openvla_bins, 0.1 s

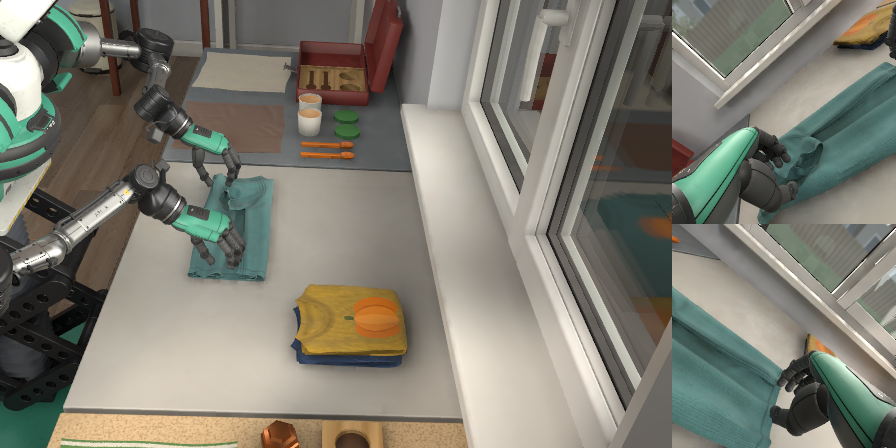R -223 65 1297, 13 80 58, 99 -12 -5, 28, tips 15 26 125, 21 68 126, 4 68 125, -12 69 122, -28 70 109. L -264 -98 1504, 10 81 58, -100 9 4, 27, tips 15 -26 124, 21 -68 125, 4 -68 125, -13 -69 122, -27 -71 109. Base. Camera 870, 6 -81 -58

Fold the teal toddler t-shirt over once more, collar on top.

128 123 124 128 125 132 85 128 127 128 128 129 128 128 128 128 128 128 128 128 129 128 128 123 124 127 125 132 86 128 129 128 128 128 128 128 128 128 128 128 128 128 127 128 128 128 128
